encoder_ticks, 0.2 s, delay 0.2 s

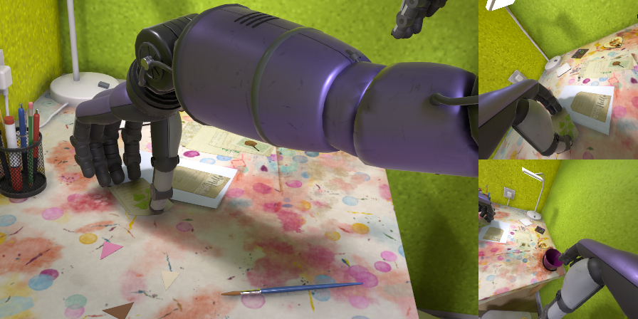R joints -15 4 -56 135 -45 -101 58, 347 -52 261, 1 8 -100, 94 -34 -2, 168, tips 26 -19 216, 37 182 218, 7 183 219, -22 184 213, -49 181 180. L joints 9 32 -22 87 39 -46 -11, 709 398 35, 3 -1 -100, -90 43 -3, 81, tips 27 -28 217, 36 -133 219, 7 -137 220, -22 -130 213, -48 -133 191. Torso joints 747. Camera 156 1092 591, 41 -77 -49, -86 -50 7
1879,2097,1416,3583,1541,898,2706,168,26,-19,216,37,182,218,7,183,219,-22,184,213,-49,181,180,2149,2409,1795,3040,2495,1529,1923,81,27,-28,217,36,-133,219,7,-137,220,-22,-130,213,-48,-133,191,747

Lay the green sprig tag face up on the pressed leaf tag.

1879,2097,1416,3583,1541,898,2706,168,26,-18,216,37,182,218,7,183,219,-22,184,213,-49,181,180,2149,2423,1803,3083,2491,1494,1947,66,27,-32,217,36,-133,219,7,-134,219,-22,-129,213,-48,-133,191,747
